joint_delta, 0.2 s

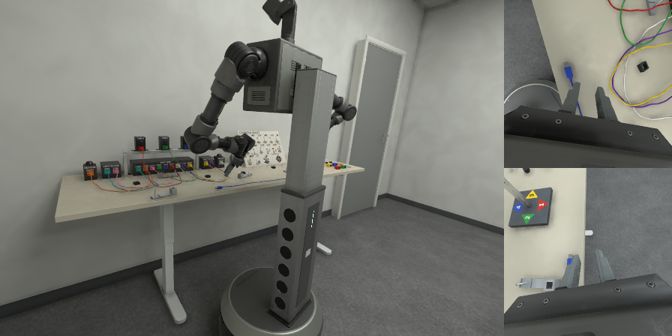R joints -44 64 -26 126 -4 -91 157, 105 -532 104, -3 -63 -78, -100 5 0, 29. L joints 33 12 -102 106 23 -109 125, 336 59 80, 42 27 -87, 74 -65 15, 30. Torso joints 922. Base. Camera -602 953 429, 63 -74 -23, -75 -66 6

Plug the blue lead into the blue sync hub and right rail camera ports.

R500499501501500499498500 L501500498502500499502500 B500500544
